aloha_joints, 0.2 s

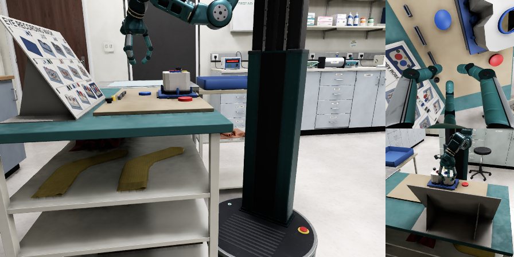R joints 45 23 91 -30 -87 -136, 371 -365 1015, -1 0 -100, 9 100 0, 37, tips 0 -27 152, 23 13 152, -23 13 152. Torso joints 835. Base. Camera 1046 402 1014, -77 -58 -26, -60 80 -1
[0.780, 0.407, 1.591, -0.522, -1.520, -2.368, 0.25, 0.000, -0.027, 0.152, 0.023, 0.013, 0.152, -0.023, 0.013, 0.152, 0.835, 0.000, 0.000, 0.000]

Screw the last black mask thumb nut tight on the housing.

[0.711, 0.516, 1.379, -0.461, -1.372, -2.419, 0.25, 0.000, -0.026, 0.152, 0.023, 0.013, 0.152, -0.023, 0.013, 0.152, 0.835, 0.000, 0.000, 0.000]
